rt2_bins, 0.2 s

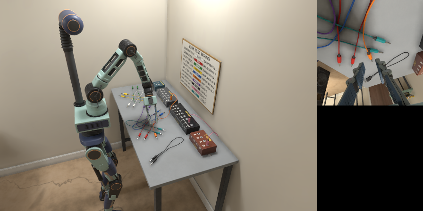R 414 -52 96, -1 -58 -82, 100 -7 4, 33. Base. Camera 41 -1360 1098, 25 80 -54, 95 -30 0

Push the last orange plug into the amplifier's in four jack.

0 127 126 115 130 133 130 194 128 128 128
